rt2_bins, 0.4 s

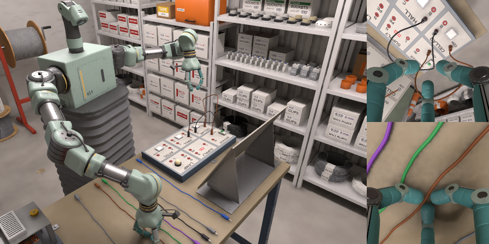R 602 -328 0, 0 0 -100, -10 -100 0, 11, tips 0 -15 132, 11 6 133, -11 6 133. L 441 319 290, 20 -14 -97, -85 47 -24, 27, tips 0 22 146, 19 -11 146, -19 -11 147. Base. Camera 1012 -833 841, -41 76 -50, 88 47 -1

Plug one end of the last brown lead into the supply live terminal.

0 128 128 128 128 128 128 255 128 132 128 124 126 128 131 127 128 128 128 128 128 128 128 207 128 128 128 128 128 128 128 128 128 128 128 128
